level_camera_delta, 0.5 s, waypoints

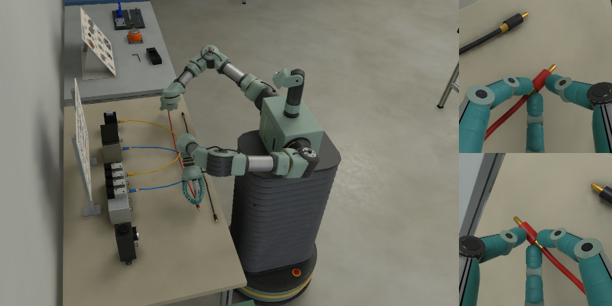R -255 1333 1822, -19 74 65, 20 67 -71, 11, tips 0 -20 147, 11 4 146, -9 3 146. L -65 1335 1168, 20 74 -65, 22 -68 -70, 12, tips 0 20 146, 11 -6 145, -8 -5 145. Base. Camera 1400, 4 67 74, 100 -6 0

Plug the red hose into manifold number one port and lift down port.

R552420498489482495489t500500500i492499497m510497495 L540419510512519502488i492501497m509502496 B500500500
